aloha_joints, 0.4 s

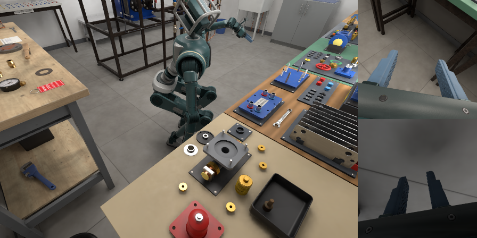R joints 11 27 -125 33 -60 8 0, 7 -369 75, -26 1 -96, 0 -100 -1, 30. L joints 119 92 -95 128 -111 64 40, 464 382 846, 84 0 -55, 0 -100 -1, 60. Torso joints 80. Base. Camera 158 -1241 1354, -13 73 -67, 98 18 1
[2.080, 1.613, -1.666, 2.236, -1.940, 1.117, 0.706, 0.55, 0.184, 0.478, -2.176, 0.573, -1.050, 0.140, 0.005, 0.27, 0.080, 0.000, 0.000, 0.000]

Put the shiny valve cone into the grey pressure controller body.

[2.079, 1.611, -1.667, 2.235, -1.942, 1.116, 0.707, 0.55, 0.183, 0.477, -2.172, 0.570, -1.049, 0.142, 0.001, 0.27, 0.080, 0.068, 0.005, 0.003]
